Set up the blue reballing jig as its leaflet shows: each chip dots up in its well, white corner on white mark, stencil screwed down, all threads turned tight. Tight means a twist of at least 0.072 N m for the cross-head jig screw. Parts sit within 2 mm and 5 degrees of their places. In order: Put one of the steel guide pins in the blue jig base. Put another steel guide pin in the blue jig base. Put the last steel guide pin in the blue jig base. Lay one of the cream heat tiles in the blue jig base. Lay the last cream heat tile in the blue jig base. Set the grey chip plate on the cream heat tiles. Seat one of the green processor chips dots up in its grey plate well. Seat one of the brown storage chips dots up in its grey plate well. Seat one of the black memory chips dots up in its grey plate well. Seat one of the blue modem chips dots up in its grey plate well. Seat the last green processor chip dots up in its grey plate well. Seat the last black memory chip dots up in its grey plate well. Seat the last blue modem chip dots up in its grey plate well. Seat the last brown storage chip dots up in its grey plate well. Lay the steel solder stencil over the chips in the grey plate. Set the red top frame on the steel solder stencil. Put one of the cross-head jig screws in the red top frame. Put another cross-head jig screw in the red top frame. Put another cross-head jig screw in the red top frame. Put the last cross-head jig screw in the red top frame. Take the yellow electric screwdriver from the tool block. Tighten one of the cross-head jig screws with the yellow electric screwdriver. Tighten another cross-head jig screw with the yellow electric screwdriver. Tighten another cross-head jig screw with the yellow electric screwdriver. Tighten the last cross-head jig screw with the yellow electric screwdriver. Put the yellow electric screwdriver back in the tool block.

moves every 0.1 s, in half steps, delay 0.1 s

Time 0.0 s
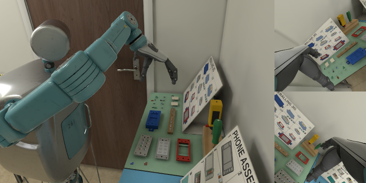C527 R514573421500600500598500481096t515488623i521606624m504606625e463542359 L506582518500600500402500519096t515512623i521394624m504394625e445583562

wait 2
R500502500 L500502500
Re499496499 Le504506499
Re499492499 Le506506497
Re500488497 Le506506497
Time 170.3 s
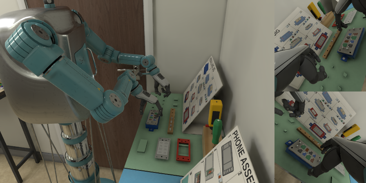C527 R509640467502600499597498474086t518495625i519604625m504589625e468588402 L529639509500600500422500562008t518469606i518436608m506457574e447585558

Rt498498499i501500500
R501500496t500503501i501498501m500498499
R504500482t500509501i500493501m500490500e508496480
R510500462500498500500t500514501i500487501m500488500
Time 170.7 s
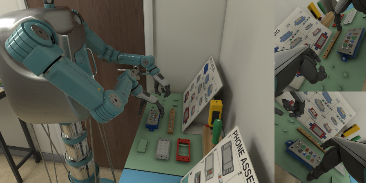C527 R509639467502600499597498474096t515489623i521605624m504605625e468588402 L529639509500600500422500562008t518469606i518436608m506457574e447585558

R517500432t500513500m500488500
R522500409t500509500i500494499m500495500
R523502397500498500500t500504500i500500499m500495500e499488404
R525502395i500497500e497480401
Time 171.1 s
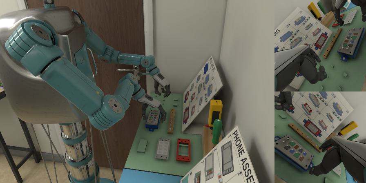C527 R512639454502600499597498475071t515505624i521591626m504590625e468587389 L529639509500600500422500562008t518469606i518436608m506457574e447585558

R526500394500498500500e491476404
R525500395t500501500i500501500m500499500e487474411
R522506407499498501500t500506500i500499500m500499500
R517512424t500499500i500501500
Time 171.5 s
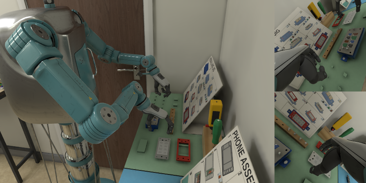C527 R517640431502600500597498476068t515506625i521589626m504588625e466582369 L529639509500600500422501562008t518469606i518436608m506457574e447585558

R508522455t500503500i500498500m500498500
R503528483t500498500i500498500m500500499
R503522497m500501500
Rt500498500m500501500
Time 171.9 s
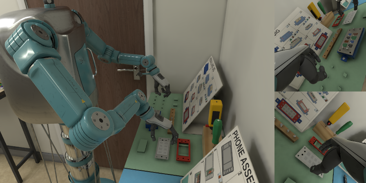C527 R519644421501600499597498477064t515508625i521589626m504586625e463581361 L529639509500600500422500562008t518469606i518436608m506457574e447585558

hold
hold
R499510499
R499522499
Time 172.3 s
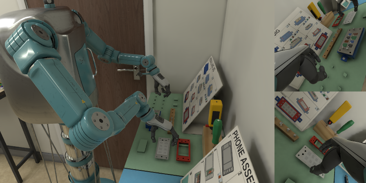C527 R519645421502600499597498477066t515507625i521588626m504587625e463581362 L529639509500600500422500562008t518469606i518436608m506457574e447585558

R499530499
R499532499501500499500
R499528499
R499522501
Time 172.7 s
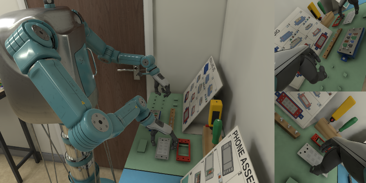C527 R519650420502600499597498477066t515507625i521588626m504587625e462583363 L529639509500600500422500562008t518469606i518436608m506457574e447585558

R500512500
hold
R499508499
hold
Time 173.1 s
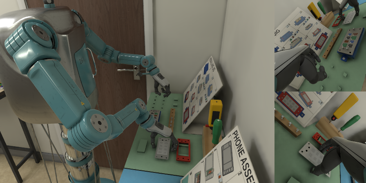C527 R519653420502600500597498477066t514506624i521588626m504587625e461584363 L529639509500600500422501562008t518469606i518436608m506457574e447584558

hold
Rt501505500i500496500m500494500
Rt501511500i500490500m500489500
Rt501512500i500489500m500488500
Rt501512500i500495500m501500500
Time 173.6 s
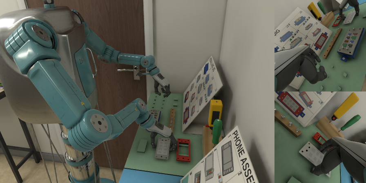C527 R519653421501600500597499477058t514508624i521581626m504580625e461584363 L529639509500600500422501562008t518469606i518436608m506457574e447585558

Ri500496499m500498499
Rt502521497i500490498m500495498
Rt503529495i500485497m500491498
Ri500487498m500493499
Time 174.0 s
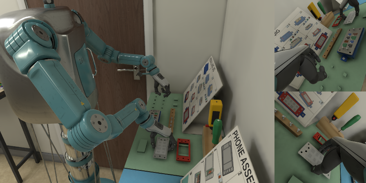C527 R518653421501600500597499477052t513510624i521576625m504577624e461584363 L529639509501600500422501562008t518469606i518436608m506457574e447585558

R504502496t503531495i499486498m500492499e506496500
R504496496m500491499
R504488496i499484497m500490498
R500480500i500482496m500489497
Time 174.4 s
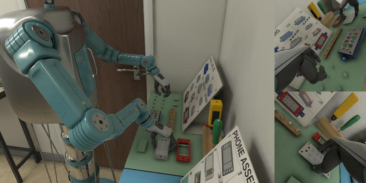C527 R519652420501600500597499477050t514512624i521578625m504578626e462583363 L529639509500600500422500562008t518469606i518436608m506457574e447585558

R500470503
R501458504
R500452523
R495456551
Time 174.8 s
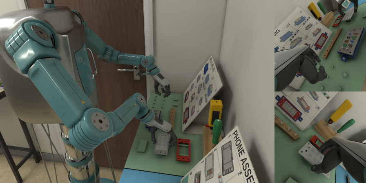C527 R519645421502600500597498477050t514512624i521577625m504577625e463582362 L529639509500600500422500562008t518469606i518436608m506457574e447585558

R489470582e527510561
R489484602e527516583
R491496612e522518597
R489500613e516516603
